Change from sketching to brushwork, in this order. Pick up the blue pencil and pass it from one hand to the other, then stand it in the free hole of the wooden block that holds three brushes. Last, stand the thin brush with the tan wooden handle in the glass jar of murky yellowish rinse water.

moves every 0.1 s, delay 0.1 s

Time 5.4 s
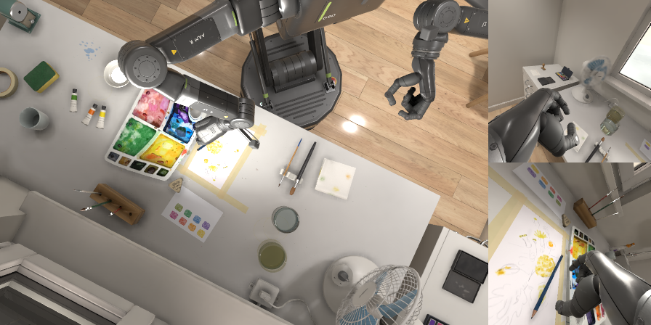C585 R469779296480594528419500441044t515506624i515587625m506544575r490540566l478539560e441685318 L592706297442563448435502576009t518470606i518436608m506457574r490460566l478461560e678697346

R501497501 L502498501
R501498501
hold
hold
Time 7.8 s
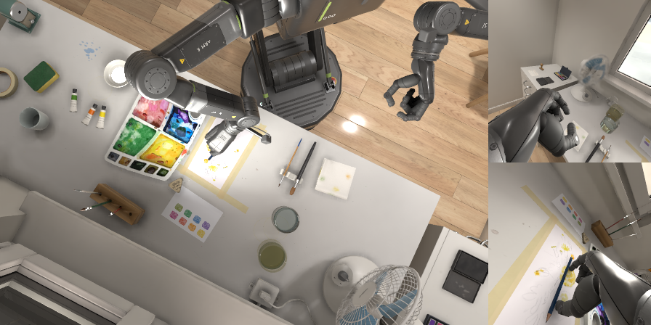C585 R479784288481597515440501420044t515506624i515587625m506544575r490540566l478539560e446684312 L591707296442565452438503579009t518470606i518436608m506457574r490460566l478461560e678698346

R519499493497483496500 L483515491505512491500
R519499494497483495500 L481517491505514490500
R520499496498483495500 L480518491505515489500
R520499497498484495500 L479518491505515489500
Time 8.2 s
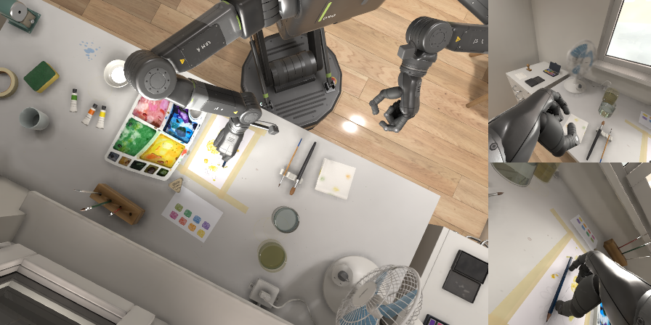C585 R488784284485599506465501406044t515506624i515587625m506544575r490540566l478539560e446684312 L581716292445578470458505590009t518470606i518436608m506457574r490460566l478461560e673698340

R520498497498484495500 L479518492504515490500e487497487
R521498499499483495500e498498503 L479519493503516490500
R521499500500483495500e500496501 L479518494503516491500
R521499501500484495500 L479518494502516491500
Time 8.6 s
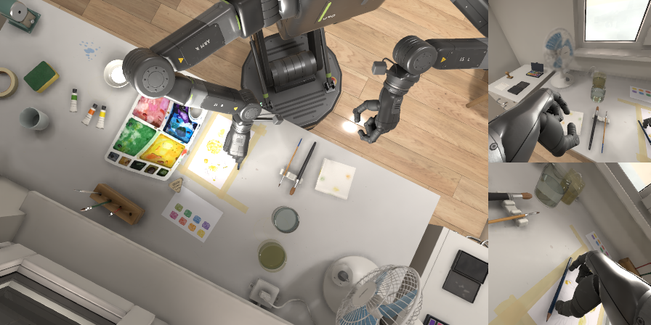C585 R497784283491600502489501401044t515506624i515587625m506544575r490540566l478539560e445683313 L572725289453587487481504598009t518470606i518436608m506457574r490460566l478461560e667698335

R521500502501484495500 L478519495502516491500
R521499503502483495500 L478519496502516492500
R521499503502483495500 L478520496501517492500
R521499505501484495500 L478519497500517493500
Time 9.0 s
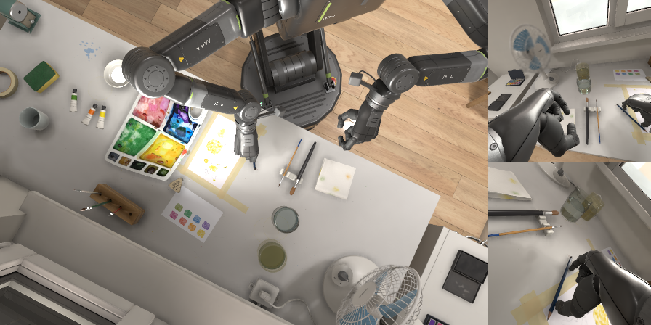C585 R506784283498600503515504401044t515506624i515587625m506544575r490540566l478539560e446682313 L562734287464593500507502600009t518470606i518436608m506457574r490460566l478461560e659699329

R521499506501484495500 L478518498500516493500
R519499506502485495500e504497497 L480517498500515494500
R518499506502485495500e504497497 L482515499500513495500
R515499506501488496500e502499498 L487511500499510496500
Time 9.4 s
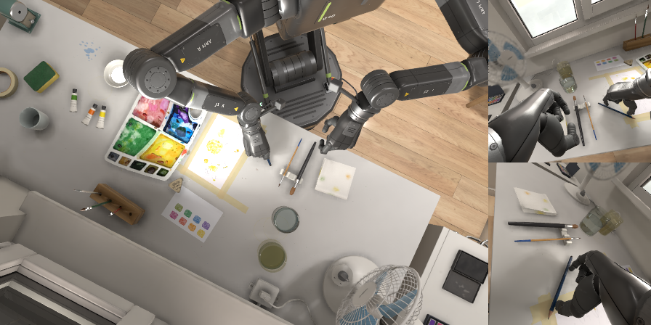C585 R515785286504600506538504408044t515506624i515587625m506544575r490540566l478539560e447681311 L553742286474596508529500596009t518470606i518436608m506457574r490460566l478461560e651700325

R512499506501491497500 L491508500499508497500
L495503501
R502499502 L499500501500501500500
hold
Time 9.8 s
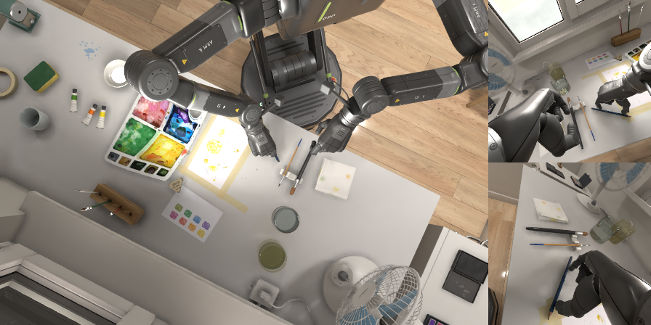C585 R518785287506600507545504411044t515506624i515587625m506544575r490540566l478539560e448681311 L551744286478597509536499593009t518470606i518436608m506457574r490460566l478461560e648701323

hold
R501499501500499500500
hold
hold
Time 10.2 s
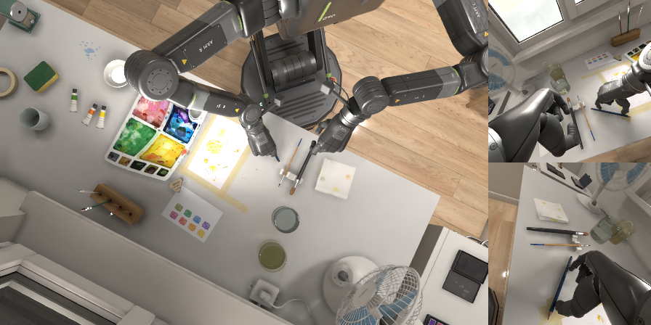C585 R518785287506600507546504411044t515506624i515587625m506544575r490540566l478539560e448681311 L551744285477597509536499593009t518470606i518436608m506457574r490460566l478461560e648701323

L500498502
hold
L500499501
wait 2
R497491498t500507500i500495500
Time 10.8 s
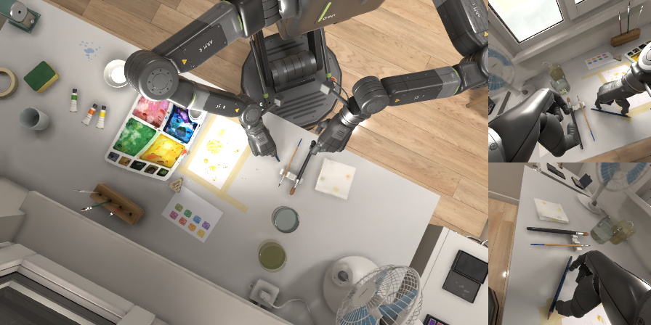C585 R518785287506600507546504411044t515506624i515587625m506544575r490540566l478539560e448681311 L551744285477597509536499593009t518470606i518436608m506457574r490460566l478461560e648701323

R493483495499501500500t500513500i500489500
R494477487498503499500t500513500i500488500
R497476479498504499500t500511500i500488500
R501474469497506499500t500509500i500488500e510476499
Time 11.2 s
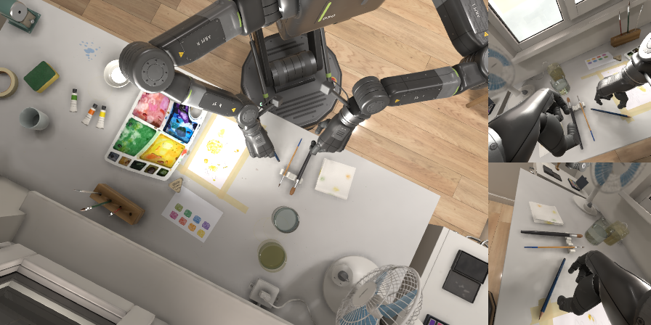C585 R516777283507600505543502410027t515518624i515576626m506544575r490540566l478539560e447673315 L551744286477597509536499593009t518470606i518436608m506457574r490460566l478461560e648701323

R505473462496508498500t500508500i500495500e512479496
R507469460495509496500t500506500i500494500e513480497
R507467462496509495500t501507498i501489497m500500499r500500499l501500499e512479499
R507464465497509495500t500499500i500497500r500500501l501500500
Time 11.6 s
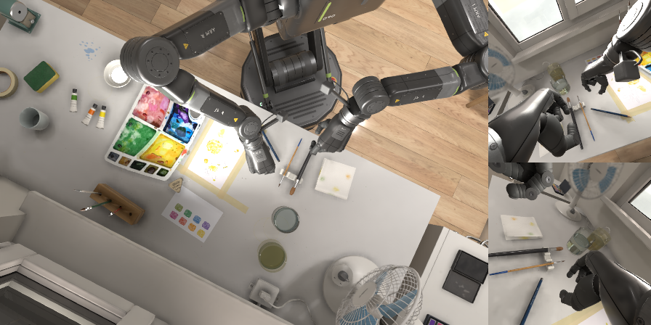C585 R517767268511599500534496406015t515526624i516568626m506544575r490540566l478539560e451666313 L551744285477597509536499593009t518470606i518436608m506457574r490460566l478461560e648701323

R507461468497509494500t500504499i500495498r500499500 L499499502500501500500
R507459471497508493500t501517495i502484494m500500498r500500498l500500498 L495504501499504499500
R507457473498507492500t500499500i500501500m500500501r499500500l500499500 L489509501498508498500
R507455476499506491500t501508498i501493498m500500499r500501499l500500499 L483513500497512497500e485502494
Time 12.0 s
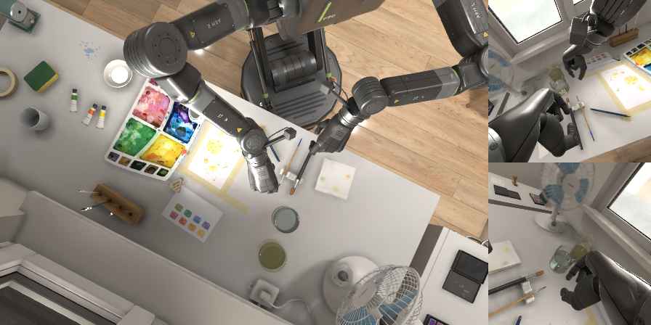C585 R520751253520598494521489403004t515532623i516558623m506544573r490540566l479539559e457656315 L550745285478597510539500592009t518470606i518436608m506457574r490460566l478461560e647701323

R507453480499506491500t499490503i498513504m500500501r500500502l500500501 L481515500496514496500e482502493
R507451483499505490500r500500501l500500501 L479516500496515496500e480504493
R507453487500504490500m500500501r500500501 L479516500496515497500e480506494
R505465492500502492500 L484511500496511498500
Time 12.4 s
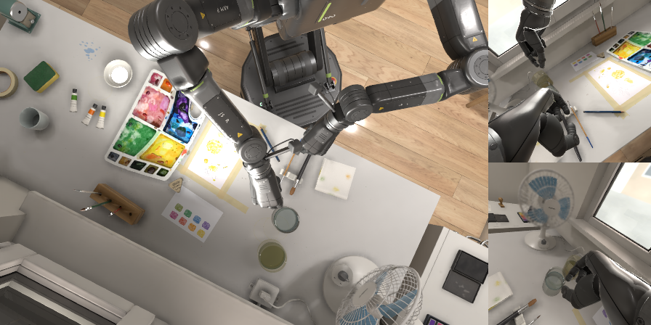C585 R524728242534593490510486401009t515530624i515563625m506544574r490540566l479539559e467640322 L540753285486599508559501581009t518470606i518436608m506457574r490460566l478461560e638703320

R504478497500501495500 L491507501498507499500
R502485499500500497500 L494505501499505499500
R502485499500500497500 L495504501499504499500e493506499
R502485499500501497500 L495504501498504499500e493509499
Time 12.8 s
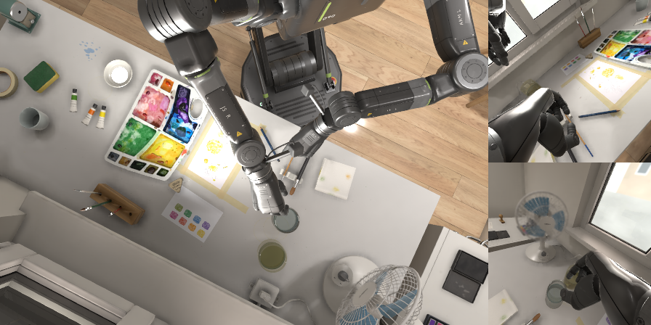C585 R526719240541591490507486401011t515528624i515565625m506544574r490540566l478539560e472634325 L536757285490599507568502574009t518470606i518436608m506457574r490460566l478461560e634705319

R502485499500501496500 L494504500498505499500e493510499
R502485499500500496500e500497505 L494504501499505499500e492510499
R503477500500500495500e494498508 L490506501498507498500
R503467500500500493500 L486510500497510497500
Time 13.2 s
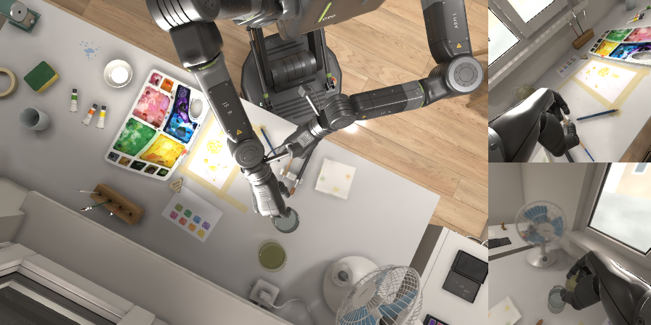C585 R527713239546588490506485401011t515528624i515565625m506544574r490540566l478539560e473632328 L533759284492600506573502568009t518470606i518436608m506457574r490460566l478461560e631709319

R503459501500500491500 L483515501497512497500
R503455503500498489500 L481521501497513497500e478521501
R503453504500497488500 L482526500496513497500e476529503
R502456505500498489500 L487530500497510498500e482532506
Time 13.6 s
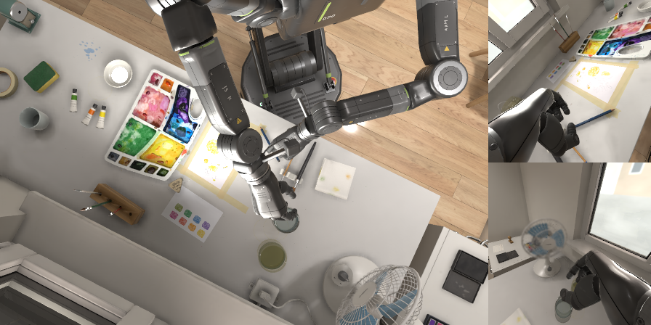C585 R528695240559580491505485401011t515528624i515565625m506544574r490540566l478539560e471630335 L525767284498600502585500553009t518470606i518436608m506457574r490460566l478461560e621716319

R502462506500498491500 L494531501498505499500e488528507
R502470506500498493500 L499527502
R501478505499498495500e491503506 L501518501
R501488503500499497500e492504502 L501509501
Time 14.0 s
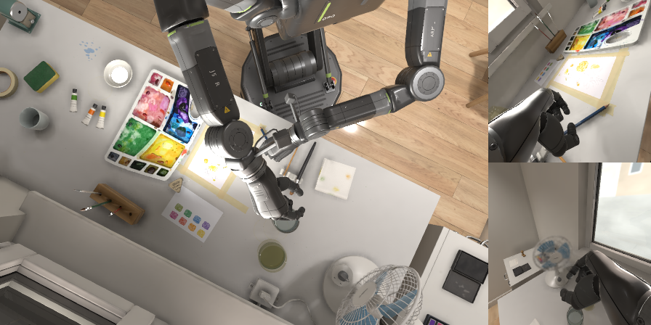C585 R529680241568572492506484401011t515528624i515565625m506544574r490540566l478539560e468629340 L523780284500600500588500547009t518470606i518436608m506457574r490460566l478461560e618725321

Re496502500 L500502501
hold
hold
L501499501
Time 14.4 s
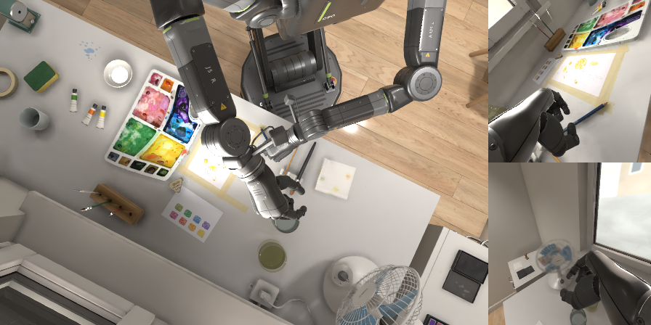C585 R529678242570571493506484401011t515528624i515565625m506544574r490540566l478539560e468630340 L523782284500600500588500547009t518470606i518436608m506457574r490460566l478461560e618726321

hold
L501504501e497507502
L500512501e495517507
L501516501e494518507
L501513501500501500500e495511504
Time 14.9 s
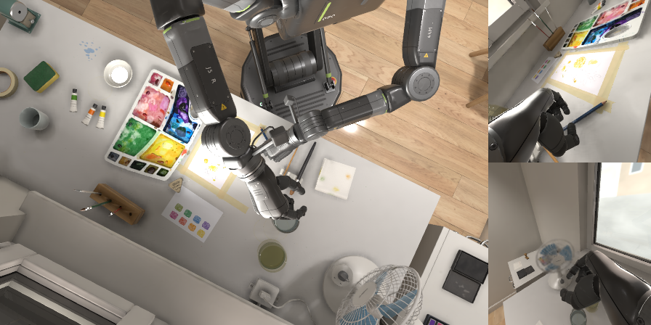C585 R529678242570571493506484401011t515528624i515565625m506544574r490540566l478539560e468630340 L523785284500600500588500547009t518470606i518436608m506457574r490460566l478461560e617731324

L501510501
L500508501
L500505501
hold
